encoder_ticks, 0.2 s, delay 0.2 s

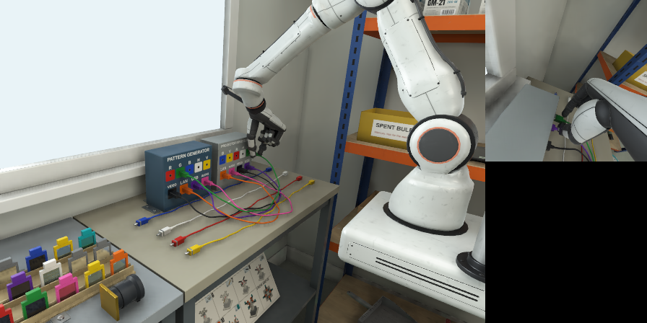R joints 1 24 105 -65 67 113, 627 -150 118, 18 -3 -98, -16 -99 0, 6, tips 20 48 176, 23 86 179, 9 64 89, -14 62 79, -31 60 72. Torso joints 486. Base. Camera 6 783 427, 56 -77 -30, -79 -60 6
2058,2323,3247,1304,2810,3328,6,20,48,176,23,86,179,9,64,89,-14,62,79,-31,60,72,486,0,0,2048

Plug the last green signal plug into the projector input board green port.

2060,2319,3254,1306,2809,3307,6,20,47,176,22,86,179,9,62,99,-14,58,89,-31,57,79,486,0,0,2048
